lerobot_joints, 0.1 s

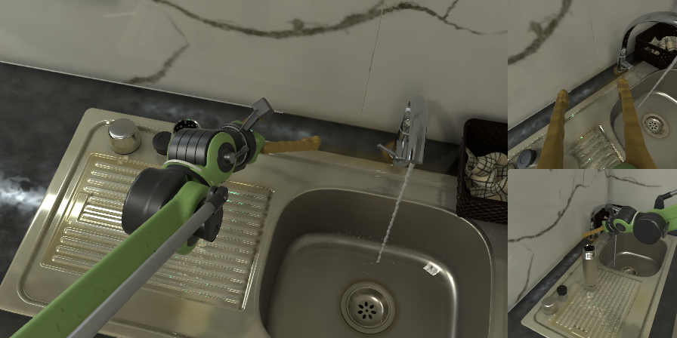R joints 9 7 124 -23 38 -151, 769 -175 201, 73 -36 -58, -44 -90 0, 96. Torso joints 136. Camera 107 -288 1103, 52 14 -84, 24 -97 -2
{"j1.pos": 8.9, "j2.pos": 6.5, "j3.pos": 123.6, "j4.pos": -22.7, "j5.pos": 38.2, "j6.pos": -151.4, "grip.pos": 100, "t1.pos": 135.9}

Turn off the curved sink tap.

{"j1.pos": 10.3, "j2.pos": 12.9, "j3.pos": 129.9, "j4.pos": -24.2, "j5.pos": 35.2, "j6.pos": -150.8, "grip.pos": 100, "t1.pos": 135.9}
